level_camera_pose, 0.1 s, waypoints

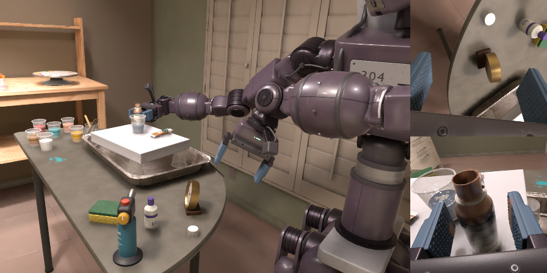R -257 322 1247, -50 6 -86, -87 1 50, 60. L 93 292 685, -39 92 -1, -92 -39 8, 94. Camera 1222, 1 31 95, 100 -5 0
R436581562450506414413501550060 L523573421461592499408461508094

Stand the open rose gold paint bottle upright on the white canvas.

R437579564450506414413501550060 L523573421461592499408461507094
